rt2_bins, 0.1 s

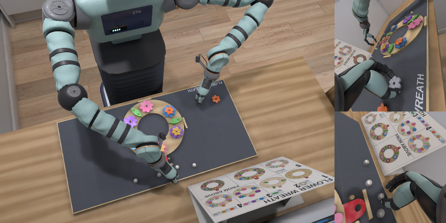R 656 -1 51, 0 0 -100, 87 50 0, 25, tips 13 21 104, 20 58 105, 6 59 106. L 374 235 41, 0 0 -100, -77 63 0, 27, tips 13 -17 104, 21 -56 106, 5 -57 105. Base. Camera 848 -120 1128, -38 17 -91, 30 95 5

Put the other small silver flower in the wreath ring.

0 128 128 128 128 128 128 173 128 128 128 128 128 128 128 128 128 127 118 139 128 128 123 217 128 128 128 128 128 128 128 128 128 128 128 128
